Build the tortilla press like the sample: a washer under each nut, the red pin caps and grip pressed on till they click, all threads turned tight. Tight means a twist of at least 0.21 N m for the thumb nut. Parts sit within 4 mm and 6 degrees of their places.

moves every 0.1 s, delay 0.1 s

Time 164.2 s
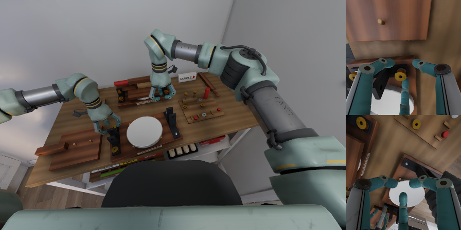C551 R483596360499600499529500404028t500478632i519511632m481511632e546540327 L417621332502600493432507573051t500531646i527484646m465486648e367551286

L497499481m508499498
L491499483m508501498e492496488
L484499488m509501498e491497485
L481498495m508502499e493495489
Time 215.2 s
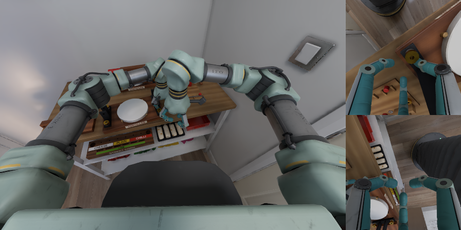C551 R501598325500600500454500411028t500478632i519511632m481511632e569553325 L484622370500600500403500478048t500534647i526484647m473485647e430559324

L513498475t500495499
L504499471
L493500474t500501500
L485500480t500503500
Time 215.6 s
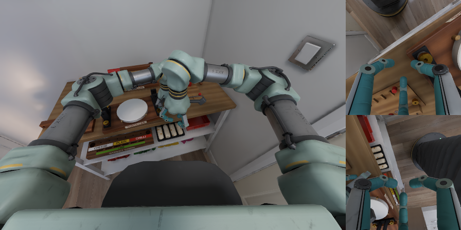C551 R500598325500600500454500411028t500478632i519511632m481511632e569553325 L489622364500600500402500478043t500527646i526484647m473485647e431560324

L479500489
L478499498t500504501
L480499507
L484499513t500505502
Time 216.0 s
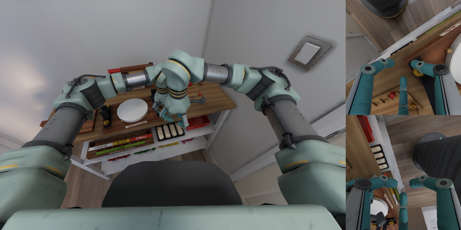C550 R500598326500600500454500411028t500478632i519511632m481511632e569553326 L484622360500600500403500478044t500528645i526484647m473485647e424560323

L489499519t500504501
L495499521
L504499521
L512498517t500498500
